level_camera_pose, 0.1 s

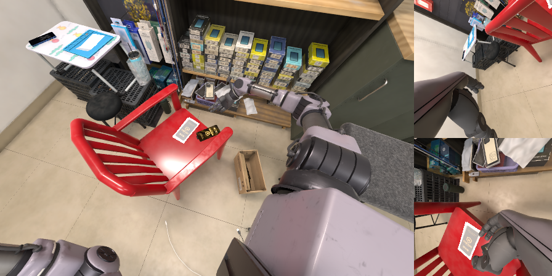R 27 673 502, -83 20 -52, -4 91 41, 42, tips 15 19 124, 23 75 126, 5 77 125, -11 40 66, -27 37 60. L -590 388 -41, -49 85 -20, 25 -8 -96, 96, tips 15 12 123, 26 -105 124, 5 -106 125, -16 -106 122, -40 -102 103. Base. Head -56 65. Camera 1119, 0 91 42, 100 0 0
R507668375417520448496591541042t500500500i500500500m500500500r500500500l500500500 L353597240451585480525492404096t500500500i500500500m500500500r500500500l500500500 B500500500 E500500

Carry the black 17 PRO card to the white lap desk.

R516676371413517453503596529037t500501500i500498500m500497500r500500499l500500499 Lm500500501
